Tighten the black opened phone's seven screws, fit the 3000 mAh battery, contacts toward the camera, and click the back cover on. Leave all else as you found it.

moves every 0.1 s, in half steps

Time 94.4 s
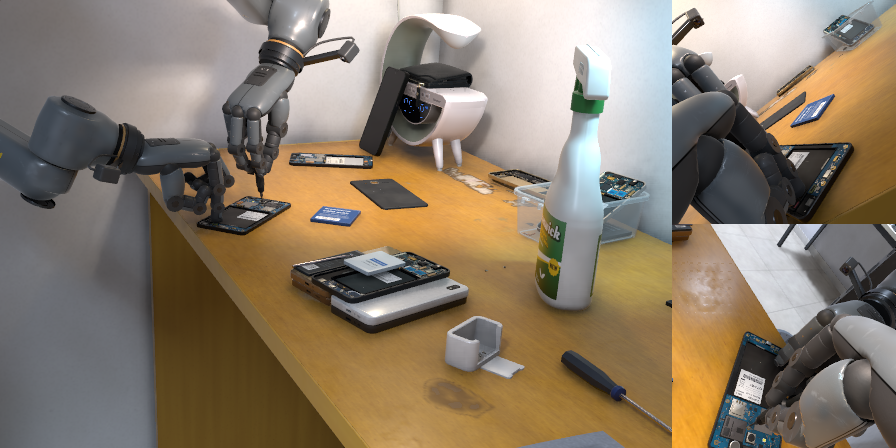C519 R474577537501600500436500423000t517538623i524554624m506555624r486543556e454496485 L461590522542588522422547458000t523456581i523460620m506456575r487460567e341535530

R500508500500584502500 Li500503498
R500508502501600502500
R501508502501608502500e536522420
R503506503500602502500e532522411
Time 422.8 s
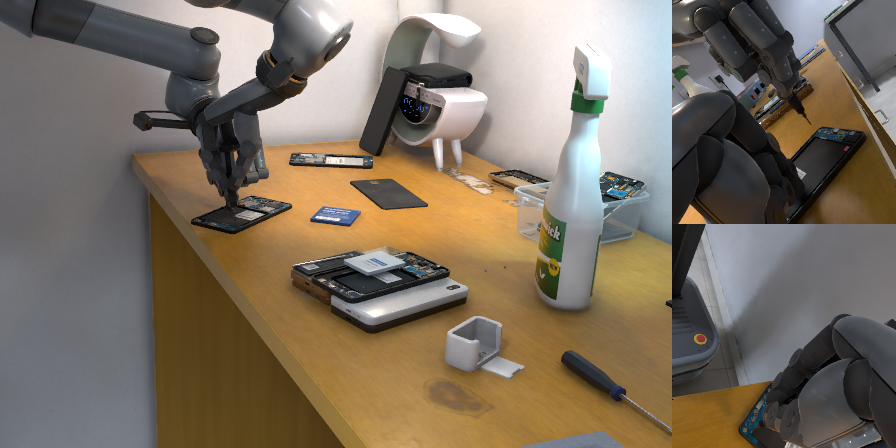C519 R466575511500600500407500535000t520540622i524552624m506556625r486543556e457500430 L466590532526588461451547573000t523456581i523460620m506456575r487460567e369518554

hold
hold
hold
hold
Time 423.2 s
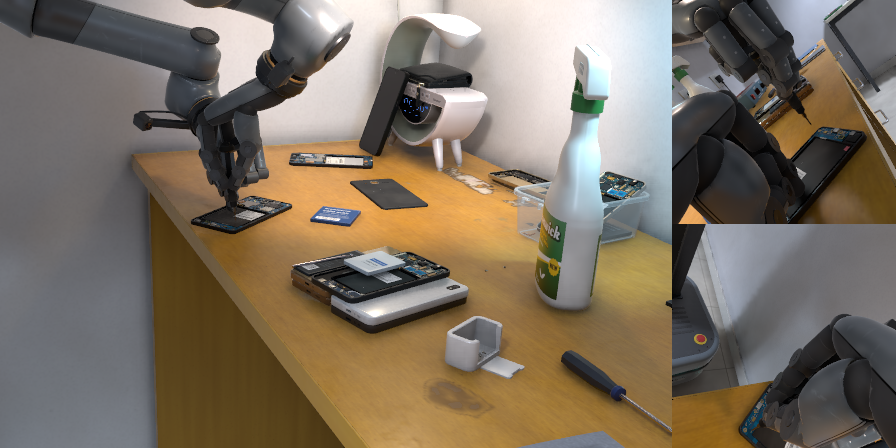C519 R466575511500600500407500536000t520540622i524552624m506556625r486543556e457500430 L466590532526588461451547573000t523456581i523460620m506456575r487460567e369518554

hold
hold
R502502499500452500500
R505502497498404500500
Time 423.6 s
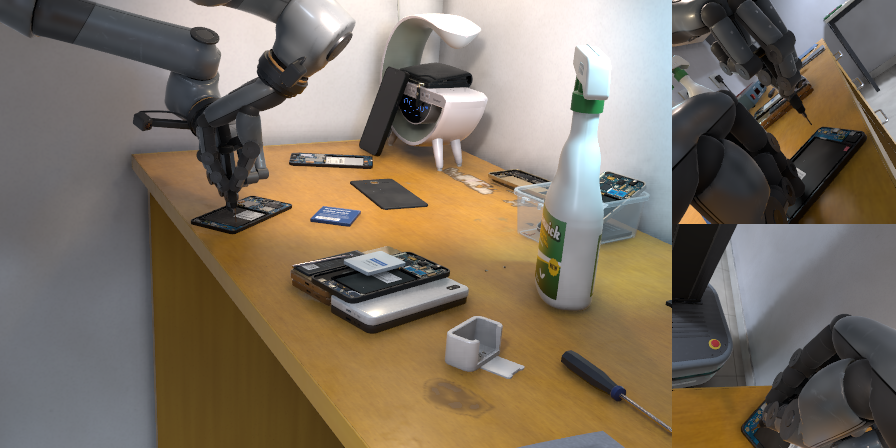C519 R467576510500600501401500513000t520540622i524552624m506556625r486543556e457499433 L466590532526588461451547573000t523456581i523460620m506456575r487460567e369518554

R506502499498382500500t499516493i500494498
R506502499498380500500t499519491i499493497m500485492
R507502498498380500500t499521490i499492496m500484491e493480574
R511502498499382498500t499522490i499491496
